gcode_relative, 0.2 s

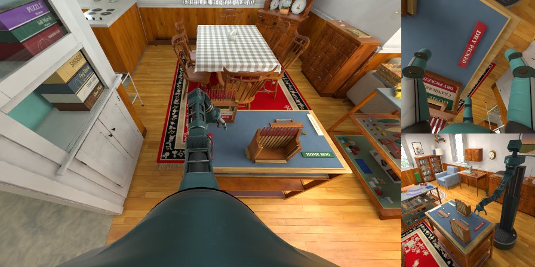R 626 -54 1073, 3 -5 -100, 8 100 -5, 148, tips 0 -84 153, 73 42 153, -73 42 152. Base. Camera 103 1 1726, 59 1 -81, 1 -100 0

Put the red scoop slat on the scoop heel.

G91 G1 X-1.7 Y5.4 Z-1.5 A-1.5 B1.7 C3.6 S147.8
